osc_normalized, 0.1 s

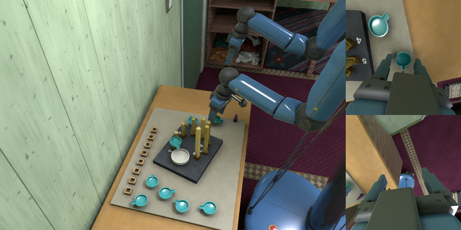R 524 -200 153, 17 0 -98, 0 -100 0, 94. L 470 113 57, 17 -4 -98, -21 -98 0, 60. Camera 175 1003 935, 36 -63 -69, -88 -47 -3

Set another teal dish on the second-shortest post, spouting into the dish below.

[0.000, 0.000, 0.000, 0.000, 0.000, 0.000, -1.00, 0.003, -0.002, -0.006, 0.000, 0.000, 0.000, -0.27]
